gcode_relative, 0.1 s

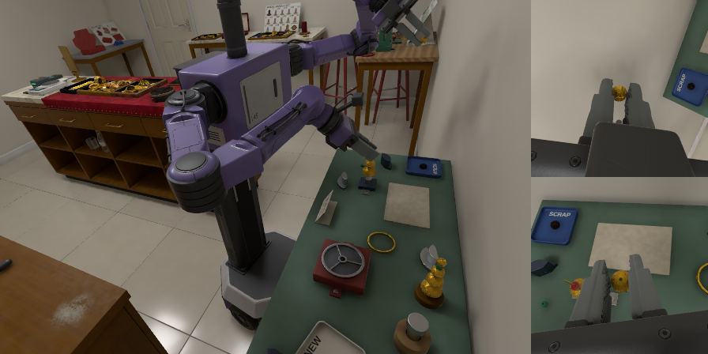R 475 -23 170, 66 35 -66, 47 -88 0, 22. L 509 180 399, 78 -11 -62, -62 -21 -75, 16. Base. Camera 662 -667 578, -53 61 -58, 81 58 -13

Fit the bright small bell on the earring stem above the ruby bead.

T1 G91 G1 X-3.2 Y13.5 Z-0.8 A-0.1 B0.0 C1.7 S19.9
T2 G91 G1 X0.0 Y0.0 Z0.0 A0.0 B0.0 C0.0 S12.0
